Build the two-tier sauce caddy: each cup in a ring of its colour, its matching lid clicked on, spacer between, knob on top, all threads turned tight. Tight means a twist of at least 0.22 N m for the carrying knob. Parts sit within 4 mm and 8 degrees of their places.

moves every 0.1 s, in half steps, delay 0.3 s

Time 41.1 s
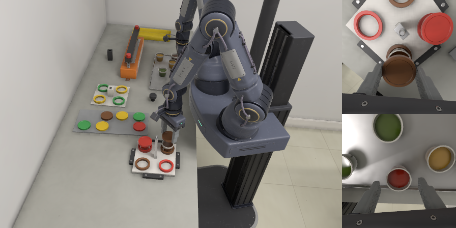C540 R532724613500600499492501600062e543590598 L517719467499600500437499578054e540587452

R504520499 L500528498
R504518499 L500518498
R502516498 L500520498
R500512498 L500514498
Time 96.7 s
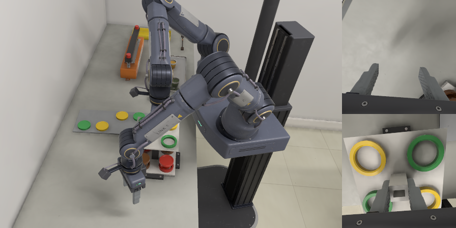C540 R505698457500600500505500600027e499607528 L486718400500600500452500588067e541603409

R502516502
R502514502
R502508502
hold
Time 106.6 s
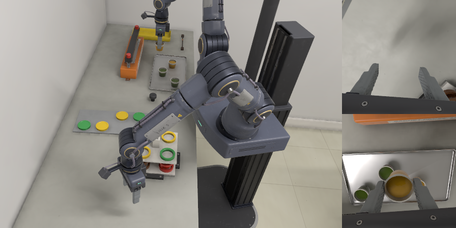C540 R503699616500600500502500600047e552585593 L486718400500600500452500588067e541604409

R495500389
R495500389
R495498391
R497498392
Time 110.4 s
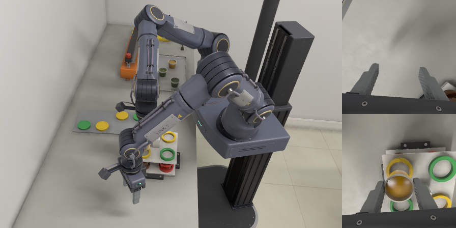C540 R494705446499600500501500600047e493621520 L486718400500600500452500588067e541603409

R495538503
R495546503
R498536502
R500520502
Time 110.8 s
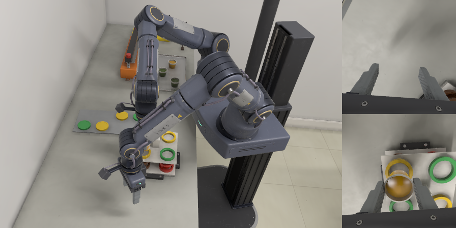C540 R494708446499600500502500600047e493622520 L486718400500600500452500588067e541603409

R501506504
hold
hold
R502498500500500500515
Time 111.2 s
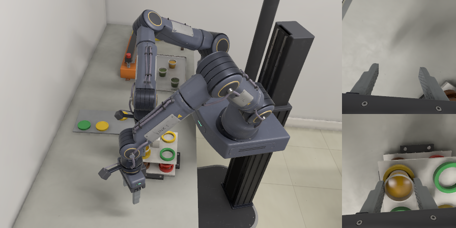C540 R493714446499600500502500600047e492625518 L486718400500600500452500588067e541603409

hold
hold
hold
hold
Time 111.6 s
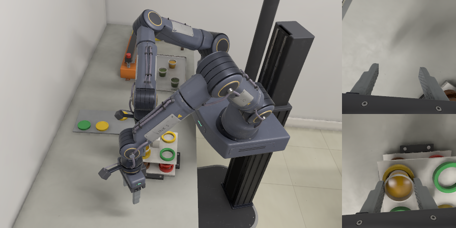C540 R493714446500600500502500600047e492625518 L486718400500600500452500588067e541603409

hold
R501496504
R501478504e496500509
R502460511e499488518
R503456539
R508462572 L501498506
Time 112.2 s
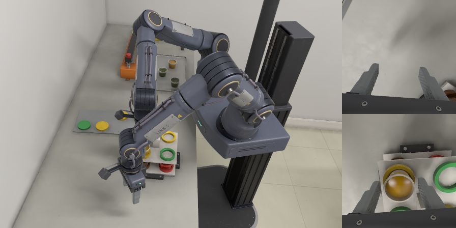C540 R493714446500600500502500600062e492625518 L486718400500600500452500588067e541603409

R509482597 L494500521
R511500610 L484502542
R510510614500500498500e494474590 L472504568
R511510610e498480589 L464506587
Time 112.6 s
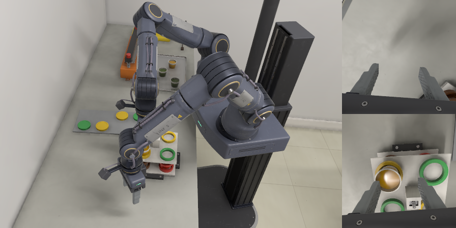C540 R494706453499600500502500600062e491619527 L486718400500600500452500588067e541603410

R511510608e507478587 L461508597
R513510610e515476586 L458508600
R511510610e520476585 L458506600
R511510612e526478584 L458508600
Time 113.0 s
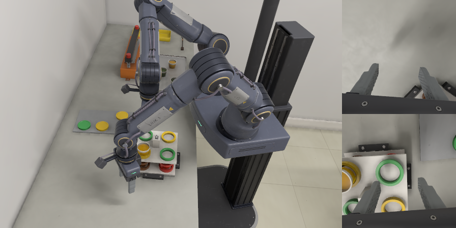C540 R496707476500600500502500600062e491612546 L480719413500600500452500588067e535604415

R511510610e532478583 L460508599
R511510608e539478580 L461508597
R512510606e545478577 L461506597
R511510608e554478575 L461508597
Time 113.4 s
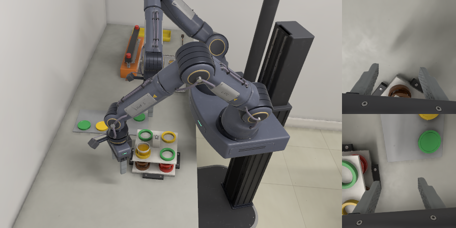C540 R498710500500600499502501600062e496607565 L471721434500600500452500588067e526606426

R511510608e559478569 L466508598
R511510608e564478562 L474508601502500500500
R512510606e569478555 L484508603
R511510608e573478547 L494508605
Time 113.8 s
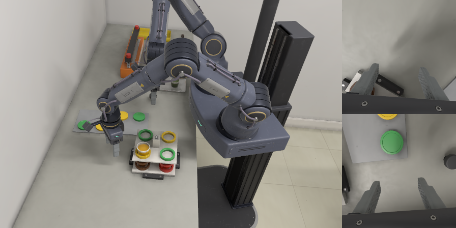C540 R500712523500600499501501600062e506602582 L462723455500600500452500588067e517611439

R515510608e573478537 L506508605
R517510609e570478529 L514508606
R520510605e568480520 L520508603
R524508604e562482515 L521508601
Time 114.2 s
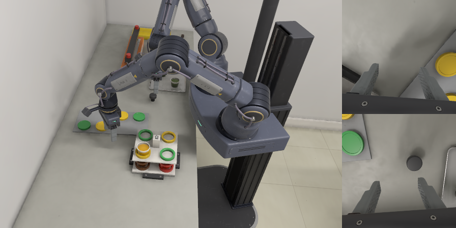C540 R502715546500600499502501600062e521597594 L458725477500600500452500588067e513616452

R528508605 L521508601
R528510605 L521506597
R530510605 L517506576
R530508605 L513504551
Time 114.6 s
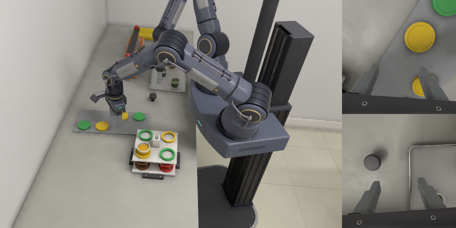C540 R506717569500600499502501600062e536592599 L461728500500600500452500588067e512619466

R531508601 L508500524
R531508603 L503498507
R531508603e536516529
R533510603e539520533
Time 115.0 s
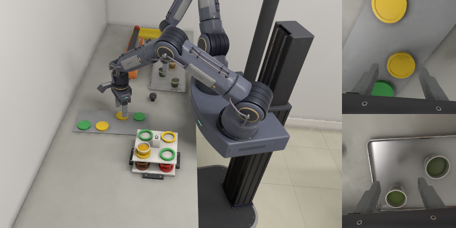C540 R512720592500600499502501600062e546591600 L465729516500600500452500588067e513622478

R533510603
R530508597
R523506577
R517504552
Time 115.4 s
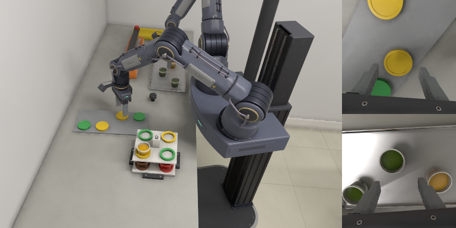C540 R518722614500600499502501600062e553593606 L465729517500600500452500588067e513622478

R510500524
R505498507
R502498500
hold
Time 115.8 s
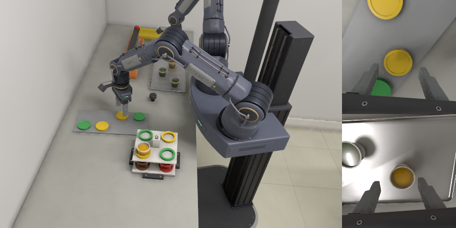C540 R523724631500600499502501600062e559598611 L465729517500600500452500588067e513622478

hold
hold
R503498496
R501498494 L503500496
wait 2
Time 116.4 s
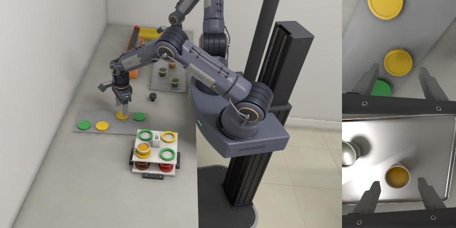C540 R523724632500600500502500600062e559598612 L465729517500600500452500588067e513622478

hold
L502514498
L502532498500498500500
L502540498
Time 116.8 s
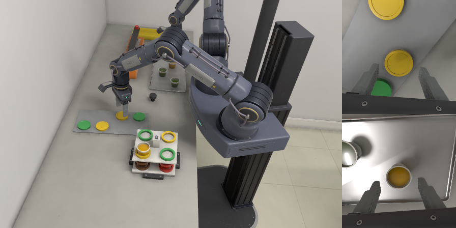C540 R523724631500600500502500600062e559598611 L465729517500600500452500588067e513622478

L502536498
L502520498
hold
hold
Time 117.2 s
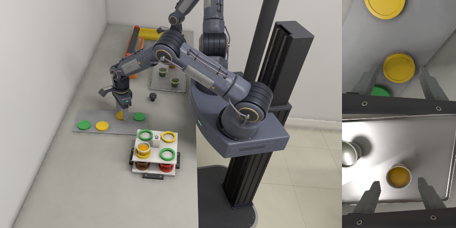C540 R523724631500600500502500600062e559598612 L465736517500600500451500587067e512626479

L502498498500500500480
L500498498
hold
L502498498
hold
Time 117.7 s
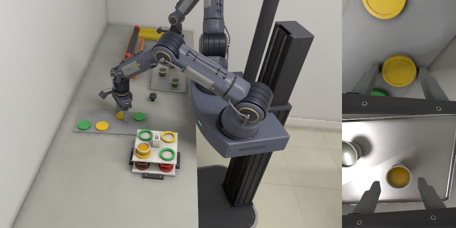C540 R523724631500600500502500600062e559598612 L465738517500600500451500587067e511627480

hold
L502494498
L503478496500500500490
L504460489
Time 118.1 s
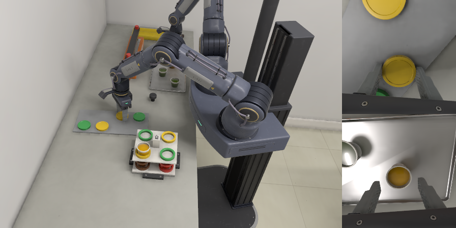C540 R523724631500600500502500600062e559598612 L465738517500600500451500587054e511627479

L509450459
L517450428
L520454410e516444432
L521458402e519448428
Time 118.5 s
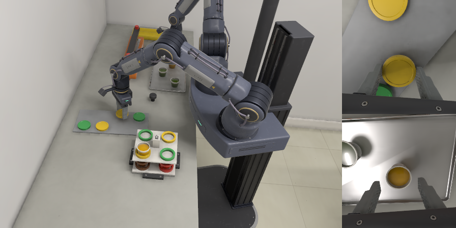C540 R523724631500600500502500600062e559598612 L465732515500600500451500587054e512624478

L521460402e523452429
L523460403
L525462403
L528460401
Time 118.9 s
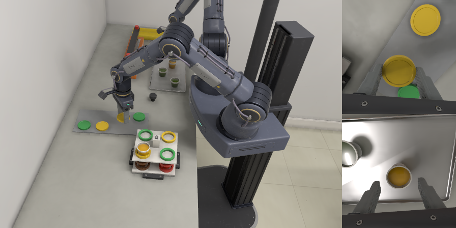C540 R523724631500600500502500600062e559598612 L469723496500600500451500587054e516612465

L535460405
L542460412
L548460413
L554460414
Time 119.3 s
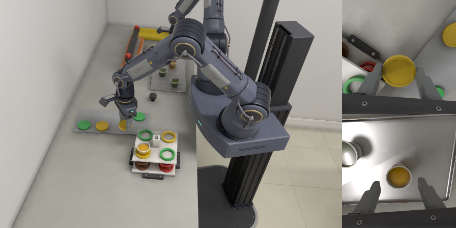C540 R523724631500600500502500600062e559598612 L474714475500600500451500587054e523602450

L559462419
L560464427
L549470444
L534480459
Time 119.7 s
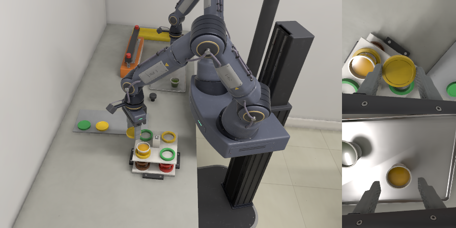C540 R523724631500600500502500600062e559598612 L484706457500600500451500587054e535593438

L518490479
hold
hold
hold
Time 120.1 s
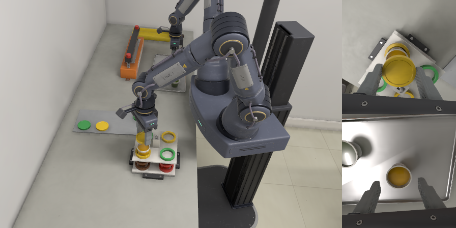C540 R523724631500600500502500600062e559598612 L493701446500600500451500587054e547588431

R502504498 L500518498
R502508498 L499536496500502502500
R500516498 L499546496
R500520498 L501546496
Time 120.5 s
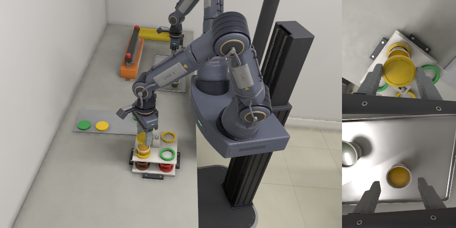C540 R523724631500600500502500600062e559598612 L493701446500600500451500587054e547587431

R500522498 L502540498
R500520500 L502530498
R502518500 L502522498
R502518498 L502520498
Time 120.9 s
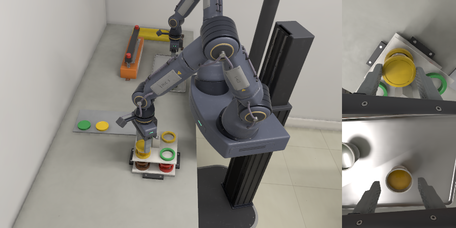C540 R523728631500600500502500600062e558600614 L493711446500600500452500588054e541591431

R500514498 L504514499
R500510498 L504510499
L504508499
R500498498
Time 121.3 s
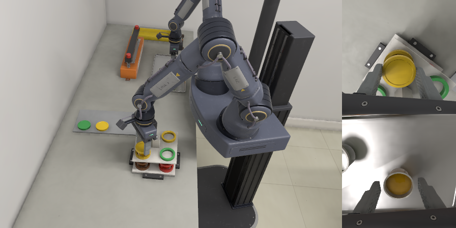C540 R523732631500600500502500600062e556603617 L493712446499600500452500588054e539592431

hold
hold
R500498498502500500483 L504508499500500498512
hold
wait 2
